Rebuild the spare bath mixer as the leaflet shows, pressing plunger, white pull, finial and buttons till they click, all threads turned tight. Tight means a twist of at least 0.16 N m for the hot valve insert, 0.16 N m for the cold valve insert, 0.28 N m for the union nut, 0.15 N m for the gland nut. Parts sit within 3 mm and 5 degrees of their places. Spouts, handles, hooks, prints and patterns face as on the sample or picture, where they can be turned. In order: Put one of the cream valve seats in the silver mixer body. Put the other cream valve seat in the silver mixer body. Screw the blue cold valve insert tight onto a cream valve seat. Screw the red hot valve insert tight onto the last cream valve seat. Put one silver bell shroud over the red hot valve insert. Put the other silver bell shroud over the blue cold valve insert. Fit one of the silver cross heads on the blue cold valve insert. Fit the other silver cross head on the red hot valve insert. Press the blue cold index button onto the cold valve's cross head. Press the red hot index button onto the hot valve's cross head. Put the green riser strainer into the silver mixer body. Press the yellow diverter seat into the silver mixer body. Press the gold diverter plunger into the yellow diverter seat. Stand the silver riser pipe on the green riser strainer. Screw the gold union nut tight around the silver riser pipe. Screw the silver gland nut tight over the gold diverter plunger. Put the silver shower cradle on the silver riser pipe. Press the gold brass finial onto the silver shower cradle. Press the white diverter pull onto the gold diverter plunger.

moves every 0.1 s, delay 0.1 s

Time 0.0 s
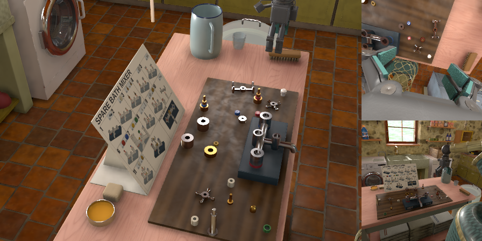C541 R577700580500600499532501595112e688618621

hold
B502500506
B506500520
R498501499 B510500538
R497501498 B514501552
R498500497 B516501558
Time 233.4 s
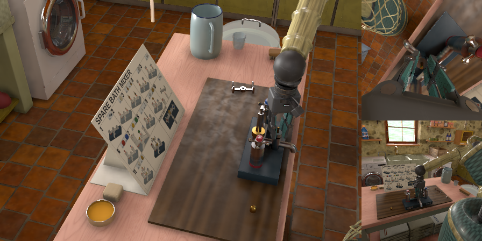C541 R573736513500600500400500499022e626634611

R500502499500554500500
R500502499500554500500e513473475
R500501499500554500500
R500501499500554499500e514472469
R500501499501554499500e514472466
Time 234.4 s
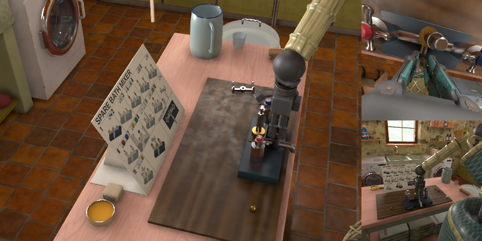C541 R573736513500600499542501591022e642605579

R500501500500550500500
R500501500501531500500
R500501500501511500500
hold
hold
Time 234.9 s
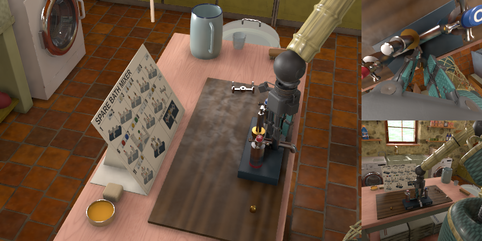C541 R573736513500600499585501552022e648598562

R500500500500500500500
hold
hold
hold
R500500500500500500500
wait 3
R500500500500500500512
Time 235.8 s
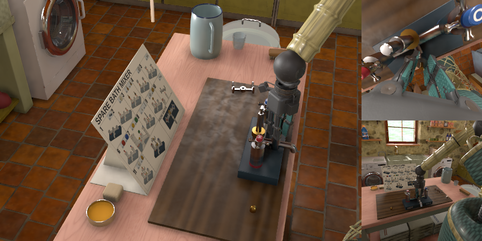C541 R573736513500600499586501552022e648598562

hold
hold
hold
R500500500500494500500
R500501499500474500500
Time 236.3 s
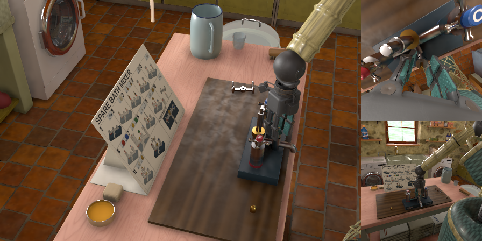C541 R573736513500600499585501552035e648598562

R500501500500456500500e485516539
R500501501500447500500
R500501500500446500500e482524547
R500500499500446500500
R500500499500447500500e482527541
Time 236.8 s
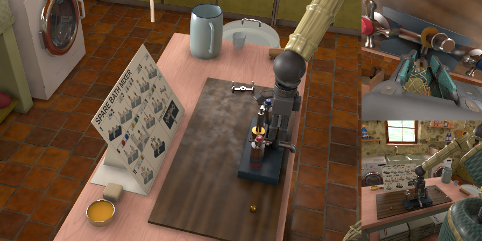C541 R573736513500600499516501599035e641606580

R500500500500447500500
R500500500500446500500e483529535
R500500499500446500500
R500500499500447500500e485529529
R500500500500447500500
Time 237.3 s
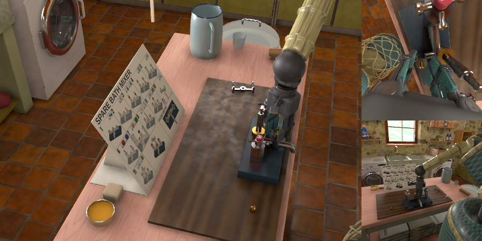C541 R573736513500600500426500567035e632621600

R500501500500446500500e486529524
R501501500500445500500
R501501499500447500500e488526519
R500500499500447500500
R500500500500446500500e489525515
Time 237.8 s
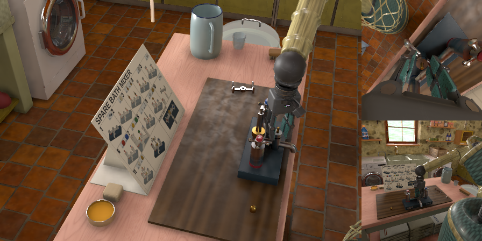C541 R573737513500600500404500473035e625636612

R500500500500446500500
R500500500500446500500e490524512
R500500499500446500500
R500501499500446500500e491523510
R500500500500446500500
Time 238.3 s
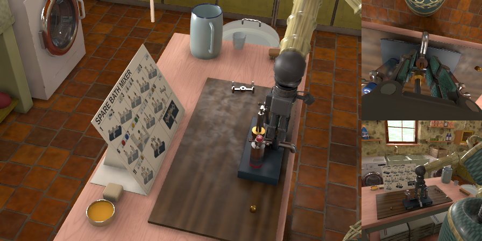C541 R573737513500600499471499404035e620648619

R500500500500447500500e492522508
R500500500500446500500
R500501500500446500500e493519506
R501500499500446500500
R500501499500451500500e494516504
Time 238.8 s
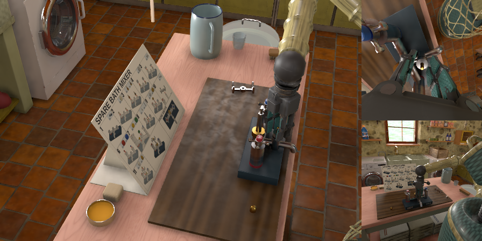C541 R573737513500600499565500424035e616659624

R500500499500471500500
R500500500500490500500
hold
hold
R500500499500500500465
hold
